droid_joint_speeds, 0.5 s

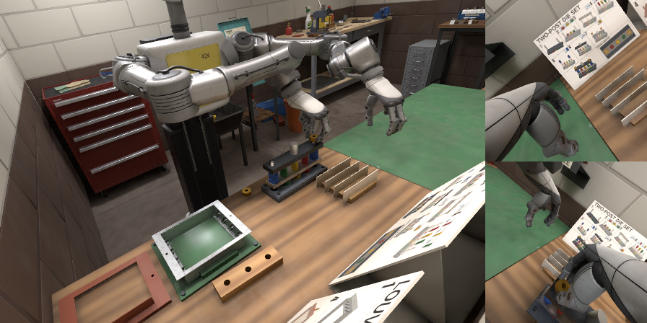R joints 89 22 -70 94 -126 82 -100, 568 144 135, -1 5 -100, 98 20 0, 21, tips 15 28 134, 26 65 136, 7 66 135, -11 46 60. L joints 52 70 -51 114 55 -67 52, 677 321 133, 0 0 -100, -99 11 0, 60, tips 12 -13 134, 25 -88 136, 7 -89 135, -11 -43 71. Torso joints 713. Base. Camera 1066 -433 534, -73 44 -53, 58 80 -13

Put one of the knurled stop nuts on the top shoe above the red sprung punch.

[0.00, 0.00, 0.00, 0.00, 0.00, -0.01, 0.00, 0.77, -0.004, -0.053, 0.016, 0.007, 0.037, 0.014, 0.002, 0.021, 0.008, 0.000, 0.000, 0.000, 0.00, 0.00, 0.00, 0.00, 0.00, 0.00, 0.00, 0.42, 0.000, 0.000, 0.000, 0.000, 0.000, 0.000, 0.000, 0.000, 0.000, 0.000, 0.000, 0.000, 0.000, 0.000, 0.000, 0.000]
